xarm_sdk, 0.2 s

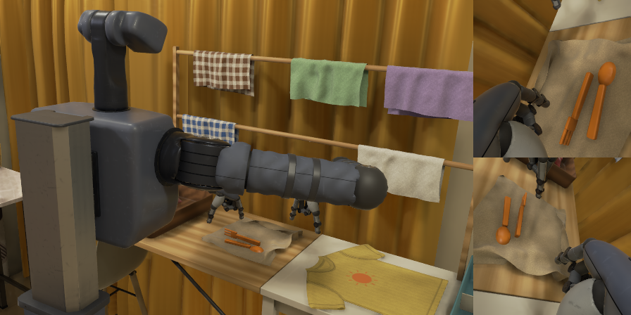R 526 -307 112, 1 0 -100, 44 90 0, 64, tips 16 -6 124, 15 103 125, 7 43 74, -10 40 66, -21 39 59. L 497 -54 81, 12 14 -98, -74 67 0, 64, tips 15 6 124, 15 -102 125, 6 -43 75, -10 -40 66, -21 -39 60. Base. Camera -715 -689 680, 86 43 -28, 46 -89 4
right.set_servo_cartesian([526.3, -306.8, 111.7, 179.8, 0.5, 153.6])
right.set_gripper_position(571)
right.move_thumb(15.6, -6.5, 124.1)
right.move_index(15.2, 103.0, 124.6)
right.move_middle(6.5, 43.1, 74.0)
right.move_ring(-9.6, 40.3, 66.0)
right.move_little(-21.4, 38.9, 59.4)
left.set_servo_cartesian([496.7, -53.7, 81.4, 180.0, 10.5, -132.2])
left.set_gripper_position(565)
left.move_thumb(15.1, 6.5, 124.2)
left.move_index(15.0, -101.6, 124.8)
left.move_middle(6.4, -43.2, 74.8)
left.move_ring(-10.0, -40.2, 66.2)
left.move_little(-21.0, -38.7, 59.8)
base.move(0.0, 0.0, 0.0)

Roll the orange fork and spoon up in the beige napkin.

right.set_servo_cartesian([519.6, -301.0, 108.9, 180.0, 2.8, 154.9])
right.set_gripper_position(418)
right.move_thumb(15.5, 6.8, 124.8)
right.move_index(15.2, 91.0, 125.2)
right.move_middle(6.6, 43.1, 73.9)
right.move_ring(-9.7, 40.7, 65.9)
right.move_little(-20.9, 38.7, 59.1)
left.set_servo_cartesian([494.5, -50.6, 80.8, 179.8, 12.2, -135.1])
left.set_gripper_position(415)
left.move_thumb(15.1, -7.1, 124.5)
left.move_index(15.0, -89.0, 125.1)
left.move_middle(6.4, -43.2, 74.6)
left.move_ring(-10.1, -40.4, 65.8)
left.move_little(-21.1, -39.1, 59.4)
